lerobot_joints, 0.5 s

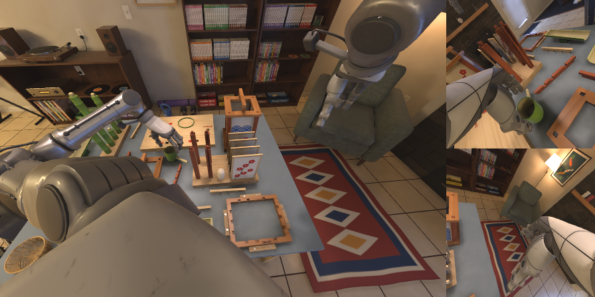R joints 105 30 -63 95 -108 99 -96, 537 96 377, 0 0 -100, 100 0 0, 104, tips 9 -10 133, 25 112 135, 7 113 135, -11 113 131. L joints -42 60 44 121 108 -83 -63, 263 560 97, 0 -1 -100, -47 88 -1, 75, tips 11 -6 134, 25 -96 135, 7 -96 136, -11 -96 131. Torso joints 691. Base. Head 44 48. Camera 109 58 608, 47 46 -75, 70 -71 0
{"right_j1.pos": 105.2, "right_j2.pos": 29.9, "right_j3.pos": -62.8, "right_j4.pos": 95.3, "right_j5.pos": -108.1, "right_j6.pos": 99.1, "right_j7.pos": -95.7, "right_grip.pos": 100, "right_thumb_x.pos": 8.8, "right_thumb_y.pos": -9.9, "right_thumb_z.pos": 133.1, "right_index_x.pos": 24.9, "right_index_y.pos": 112.2, "right_index_z.pos": 134.9, "right_middle_x.pos": 6.5, "right_middle_y.pos": 112.7, "right_middle_z.pos": 135.3, "right_ring_x.pos": -11.4, "right_ring_y.pos": 113.1, "right_ring_z.pos": 131.4, "left_j1.pos": -42.2, "left_j2.pos": 60.2, "left_j3.pos": 44.2, "left_j4.pos": 120.9, "left_j5.pos": 107.9, "left_j6.pos": -83.2, "left_j7.pos": -62.6, "left_grip.pos": 72, "left_thumb_x.pos": 11.2, "left_thumb_y.pos": -5.5, "left_thumb_z.pos": 133.8, "left_index_x.pos": 24.7, "left_index_y.pos": -96.5, "left_index_z.pos": 135.5, "left_middle_x.pos": 7.0, "left_middle_y.pos": -96.3, "left_middle_z.pos": 135.8, "left_ring_x.pos": -11.4, "left_ring_y.pos": -95.7, "left_ring_z.pos": 131.4, "t1.pos": 691.0, "forward.pos": 0.0, "left.pos": 0.0, "turn_left.pos": 0.0, "pan.pos": 44.4, "tilt.pos": 48.2}

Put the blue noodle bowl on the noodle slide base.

{"right_j1.pos": 105.2, "right_j2.pos": 29.9, "right_j3.pos": -62.8, "right_j4.pos": 95.3, "right_j5.pos": -108.1, "right_j6.pos": 99.1, "right_j7.pos": -95.7, "right_grip.pos": 100, "right_thumb_x.pos": 8.8, "right_thumb_y.pos": -9.9, "right_thumb_z.pos": 133.1, "right_index_x.pos": 24.9, "right_index_y.pos": 112.2, "right_index_z.pos": 134.9, "right_middle_x.pos": 6.5, "right_middle_y.pos": 112.7, "right_middle_z.pos": 135.4, "right_ring_x.pos": -11.4, "right_ring_y.pos": 113.0, "right_ring_z.pos": 131.4, "left_j1.pos": -42.6, "left_j2.pos": 60.8, "left_j3.pos": 46.3, "left_j4.pos": 121.3, "left_j5.pos": 109.4, "left_j6.pos": -84.2, "left_j7.pos": -61.6, "left_grip.pos": 76, "left_thumb_x.pos": 10.7, "left_thumb_y.pos": -3.6, "left_thumb_z.pos": 133.7, "left_index_x.pos": 24.5, "left_index_y.pos": -98.5, "left_index_z.pos": 135.4, "left_middle_x.pos": 7.0, "left_middle_y.pos": -98.4, "left_middle_z.pos": 135.8, "left_ring_x.pos": -11.3, "left_ring_y.pos": -98.8, "left_ring_z.pos": 131.3, "t1.pos": 690.9, "forward.pos": 0.0, "left.pos": 0.0, "turn_left.pos": 0.0, "pan.pos": 44.4, "tilt.pos": 48.2}
